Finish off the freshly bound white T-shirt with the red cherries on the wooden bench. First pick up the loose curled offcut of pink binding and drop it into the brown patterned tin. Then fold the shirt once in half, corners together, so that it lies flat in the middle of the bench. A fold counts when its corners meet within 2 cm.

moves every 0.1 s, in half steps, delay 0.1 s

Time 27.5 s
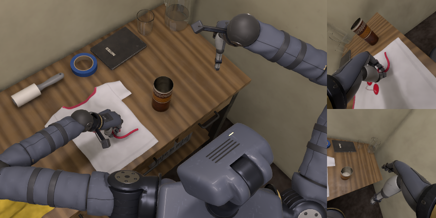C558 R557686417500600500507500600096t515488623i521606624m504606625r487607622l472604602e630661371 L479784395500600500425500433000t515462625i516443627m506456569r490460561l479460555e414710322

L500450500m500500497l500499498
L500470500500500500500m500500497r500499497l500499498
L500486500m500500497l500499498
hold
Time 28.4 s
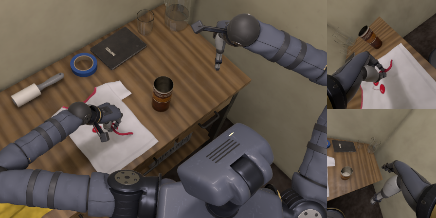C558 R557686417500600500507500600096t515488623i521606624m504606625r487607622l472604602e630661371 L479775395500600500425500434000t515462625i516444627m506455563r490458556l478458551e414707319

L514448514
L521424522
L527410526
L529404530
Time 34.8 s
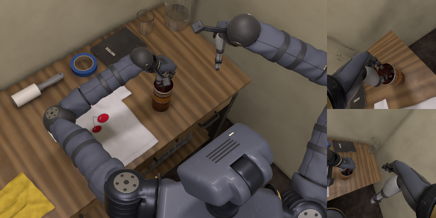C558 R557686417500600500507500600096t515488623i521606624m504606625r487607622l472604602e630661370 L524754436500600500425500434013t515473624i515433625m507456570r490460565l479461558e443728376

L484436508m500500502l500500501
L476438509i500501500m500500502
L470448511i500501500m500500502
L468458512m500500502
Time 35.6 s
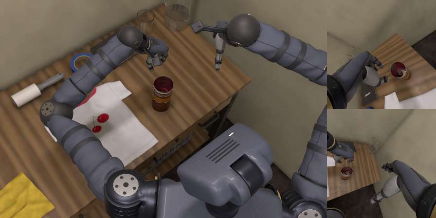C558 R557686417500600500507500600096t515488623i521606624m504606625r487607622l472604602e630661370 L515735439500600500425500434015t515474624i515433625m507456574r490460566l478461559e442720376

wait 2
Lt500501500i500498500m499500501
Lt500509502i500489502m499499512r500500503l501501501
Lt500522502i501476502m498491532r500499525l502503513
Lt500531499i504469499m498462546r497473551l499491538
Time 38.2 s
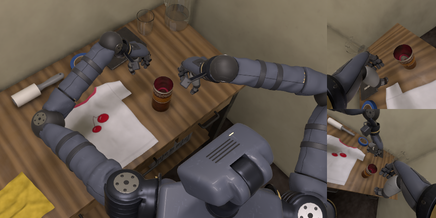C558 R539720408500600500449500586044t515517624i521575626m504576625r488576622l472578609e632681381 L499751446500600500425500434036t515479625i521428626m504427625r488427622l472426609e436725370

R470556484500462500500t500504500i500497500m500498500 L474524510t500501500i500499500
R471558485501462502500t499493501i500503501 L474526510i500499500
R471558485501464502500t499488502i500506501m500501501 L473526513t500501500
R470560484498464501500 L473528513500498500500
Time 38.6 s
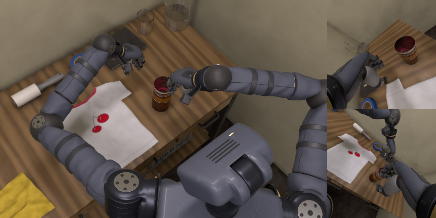C558 R532733405500600500427500569032t515525624i521571625m504574625r488575622l472577609e631691385 L493757448500600500425500434034t515477624i521429626m504428625r488428622l472426609e435727368

R468562484498464501500 L472530511
R466566485500464500500 L472532511
R463570482500462500500 L472536511
R462576480500464500500 L472540511
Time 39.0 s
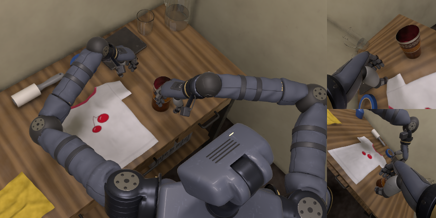C558 R525747402500600500411500546040t515520624i521574626m504575626r488575622l472577609e627701388 L487764451500600500426500433034t515478624i521429625m504428625r488428622l472426609e434729367

R461586481501468502500e469552510 L474550510
R461592481501472502500 L478556509
R468594482500482500500 L483558506
R478592487 L489554504
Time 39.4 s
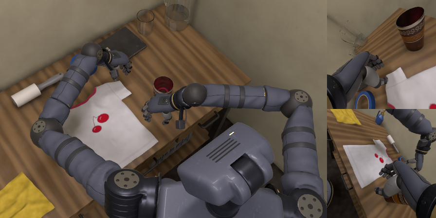C558 R517765398500600500403500522040t515519624i521574626m504575626r488575622l472577609e620712390 L481774453500600500426500433034t515478624i521429625m504428625r488428622l472426609e435732365

R486580492 L494546502
R494568496 L498540501
R497550499 L500530500
R500536500 L500522500
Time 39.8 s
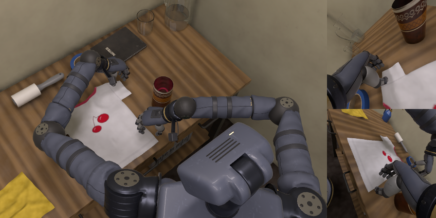C558 R513783396501600500402501520040t515519624i521574626m504575626r488575622l472577609e616723389 L480785454500600500426500433034t515478624i521429625m504428625r488428622l472426609e436736365

R500520500 L500512500
R502510499
hold
R500500500
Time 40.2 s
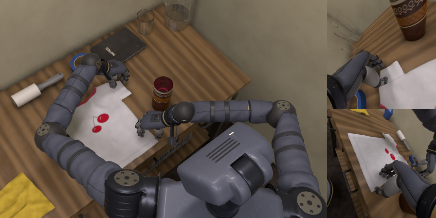C558 R513788396500600500402500520040t515519624i521574626m504575626r488575622l472577609e615726389 L479788454500600500426500433034t515478624i521429625m504428625r488428622l472426609e436738365

hold
L500500500
R502500499 L500502500
R504508494500502500500 L504508500500502500500
R505518492 L508516499501504502500
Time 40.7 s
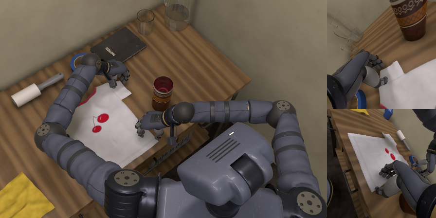C558 R513788396500600500402500520040t515519624i521574626m504575626r488575622l472577609e615726389 L479788454500600500426500433034t515478624i521429625m504428625r488428622l472426609e436738365

R505524492501502502500 L508524499
R504524494 L504526499500502500500
R501522497 L502522499
R499520498 L500518500
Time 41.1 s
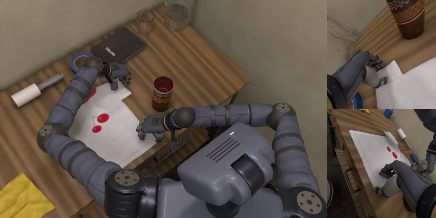C558 R514793394500600500402499521040t515519624i521574626m504575626r488575622l472577609e616729388 L481793454500600500424500435034t515478624i521429625m504428625r488428622l472426609e438740365

R502520499 L500518500
Rm500501500
R501516502t502500500
R501514502t501505500i500496500m500496500r500495500l500497500 L498516501t501496500i500504500m500504500r500504500l500504500
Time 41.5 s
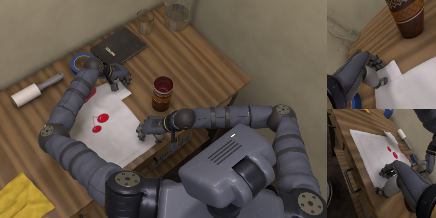C558 R514794394499600501402499521040t514519624i521574625m504574625r488575622l472577609e616730388 L481794454499600500424500435035t514478624i521429625m504428625r488428622l472426609e438740366

Ri500495500l500496500 Li500505500m500505500r500505500l500505500
R503512501m500495500r500495500l500496500 Li500505500m500505500r500505500l501505500
R503512501t501505500i500495500m500495500r500495500l500496500 Lt500501500i500505500m500505500r500505500l501505500
Ri500495500m500495500r500495500l500495500 Lt500501500i500505500m500505500r500505500l500505500
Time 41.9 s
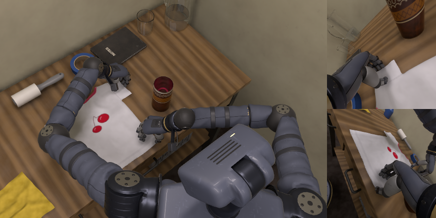C558 R514794394499600501402499521034t514521624i521571625m504570625r488570622l472573609e616730388 L481794454499600500424500435029t515478624i521433625m504433625r488433622l472431609e438740366

Rt501504500i500495500m500495500r500495500l500495500 Li500505500m500505500r500505500l500505500
Rt501505500i500494500m500495500r500495500l500495500 Li500506500m500505500r500505500l500505500
R501510502t501505500i500494500m500495500r500494500l500494500 L497514499i500506500m500505500r500505500l500505500
Rt501505500i500494500m500495500r500494500l500494500 Li500507499m500505499r500505500l500505500
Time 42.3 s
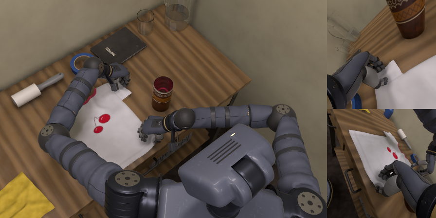C558 R514793394499600501402499521026t514524624i521566626m504565625r488564622l472567609e616730388 L481793454500600501424500435026t515479624i521438626m504439626r488439622l472437609e438740366

Rt501505500i500494500m500495500r500494500l500494500 Li500508499m500506500r500505500l500505500
Rt500505500i500494500m500495500r500494500l500494500 L497516497i500507499m500505500r500505500l500505500
Rt500505500i500493500m500495500r500494500l500494500 Li500505500m500505500r500505500l500506500
R503512503t500505500i501493500m500494500r500494500l501494500 Li500505500m500505500r500505500l500506500
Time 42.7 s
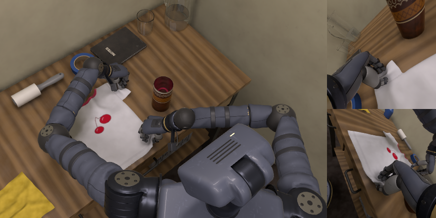C558 R513793394499600501402499521015t515530624i520559626m504559626r488556622l472559610e616730388 L481794454500600500424500435018t515479624i521446625m504446625r488445622l472444609e438740366

Rt500506500m500494500r500494500l501494500 Li500505499m500505500r500505500l501505500
Rt500506500i500499499m500494500r500495499l500494500 Li500505499m500505500r500505500
R504514500t500506500m500494499 L497514499t501490499i499504499m500501499
Rt500507499m500498499 Lt501483497i499506497m500501498
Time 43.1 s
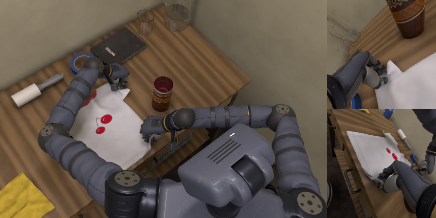C558 R513793394498600501402498521003t515535625i521554626m504553626r487549622l472551610e616730388 L481794454500600500424500435011t515478624i521452625m504452625r487451622l473450610e438740366

Rt500505499i500499499m500498499r500499500 Lt502478496i499508497m500503498
Rt501509497i500494498m501496498 Lt501483496i499507497m500504499
R501512502t502515495i500491498m501494498
Rt502520492i499489496m501493497 L501514502t501485496m500504499
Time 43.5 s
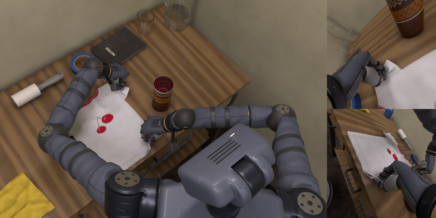C558 R514793394499600501402499521002t515537625i521555625m504552626r487547622l472549610e616730388 L481794454499600500424500435000t516468623i521455624m504454624r488453622l473451609e438740365

R503512501 Lt501485496
R503512501
hold
hold
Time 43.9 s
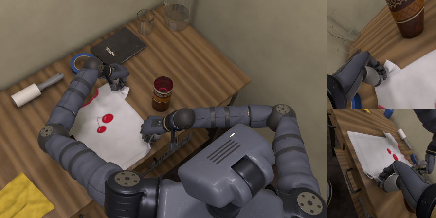C558 R514793394499600501402499521000t515537625i521553625m504552626r487547622l472549610e616730388 L481794454500600500424500435000t515467623i520455624m504455624r488453622l473451609e438740365

hold
R502502506 L496496501
R502492512 L494476502
R501476519 L491448505t501485495
R501460519 L491426504
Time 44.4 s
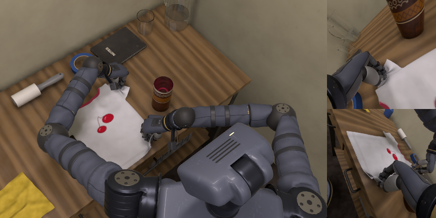C558 R514793395500600501402499521000t515537625i521553625m504552626r487547622l472549610e616729388 L480792454500600500424500435000t515467623i520454624m504455625r488453622l473451609e438739365

R502454516 L488416502
R499454515 L488416502
R499454513 L484418502501500497500
R497452510 L481420501503500497500i500508496
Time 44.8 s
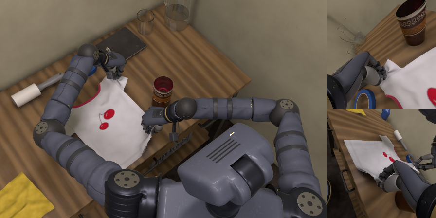C558 R514784399499600501402499521000t515537625i521553625m504552626r487547622l472549610e617723389 L478775455500600500424500435000t515466623i520454624m504455625r488453622l473451609e436733366

R493450505 L476420494504500494500
R490456497 L471426485506500493500
R482472486 L458452469507500491500i498509496
R473490474 L447484456507500491500t501487496
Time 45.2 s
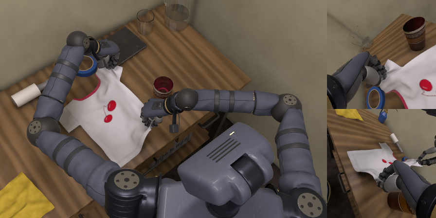C558 R513773401499600500402499521000t515537625i521553625m504552626r487547622l472549610e616717390 L473758454504600504424505435000t516465623i522453624m504455625r488453622l473451609e432728364

R468506467 L443518451507500491500
R467516465498500501500 L446540450507500491500
R469520469494500502500 L451550450507500491500e463490426
R470518471493500505500 L454550451507500491500e469486430
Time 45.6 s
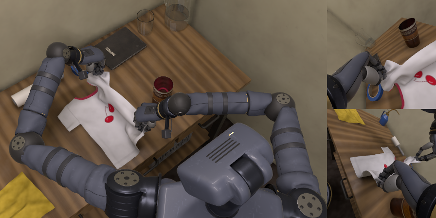C558 R506774394499600500402499521000t515537625i521553625m504552626r487547622l472549610e610717390 L461759444510599510425514435000t516465623i521453624m504455625r488453622l473451609e423727350

R471516470493500505500e481538495 L458548456505500492500e476484443
R475514473495502504500e486548492 L462542461504500494500
R479512480495502504500 L469534469503500497500
R484508487497500503500 L478526476501500497500
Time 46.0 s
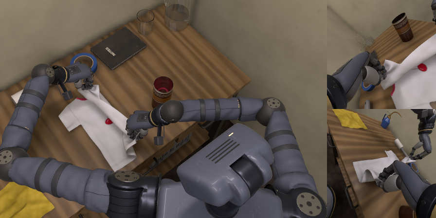C558 R500777388496600495402498522000t515537625i521553625m504552626r487547622l472549610e605725389 L452770435516598514426522436000t515465623i521453624m504455625r488453622l473451609e418723337

R493508492 L488516485
R496504495 L493506494
R499500498 L499502498
hold
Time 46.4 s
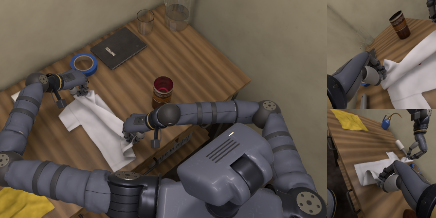C558 R497779386495600494402497522000t515537625i521553625m504552626r487547622l472549610e603727389 L449773431517597515426523436000t515465623i521453624m504455625r488453622l473451609e416722333

hold
hold
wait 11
R512490508
R522482517
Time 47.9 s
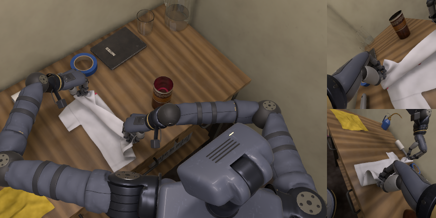C558 R497778386495600494402497522000t515537625i521553625m504552626r487547622l472549610e603727389 L449773431517597515426523436000t515464623i521453624m504455625r488453622l473451609e417722333

R528480523
R530484523
R527490520
R521498516
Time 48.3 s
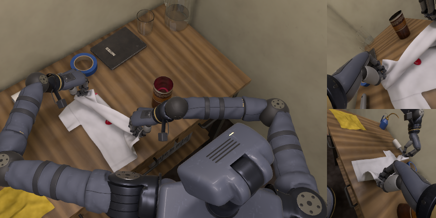C558 R503775391495600494402496522000t515537625i521553625m504552626r487548622l472549610e609725389 L449773431517597515426523436000t515464623i521453624m504455625r488453622l473451609e417722333

R512500510
R506500504
hold
hold
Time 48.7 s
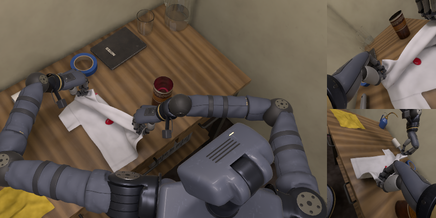C558 R506774393495600494402496522000t515537625i521553625m504552626r487548622l472549610e612724389 L449773431517597515426523436000t515464623i521453624m504455625r488453622l473451609e416722333

hold
R514510508 L506500500
R525520516 L512502498
R525524516 L514504497
R519522510 L512502498
